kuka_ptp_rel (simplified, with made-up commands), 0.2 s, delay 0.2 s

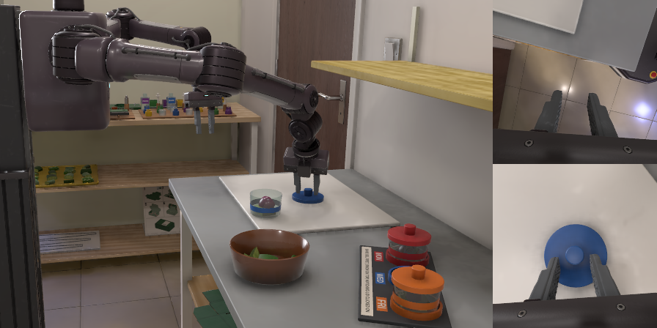R joints 88 28 -106 68 -49 12 74, 643 -101 43, 21 37 -91, 87 -50 0, 37. L joints 116 67 -117 113 -74 14 56, 439 273 135, 3 -19 -98, -99 -17 1, 31. Torso joints 699. Base. Camera 95 -1468 490, 26 93 -25, 97 -26 2

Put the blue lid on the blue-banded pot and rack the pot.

R: PTP_REL {A1 -0.23, A2 -0.64, A3 -0.06, A4 -0.85, A5 0.12, A6 0.15, A7 -0.10}
R: GRIP(12.8)
L: PTP_REL {A1 -0.02, A2 -0.01, A3 -0.01, A4 -0.06, A5 0.02, A6 0.02, A7 -0.05}
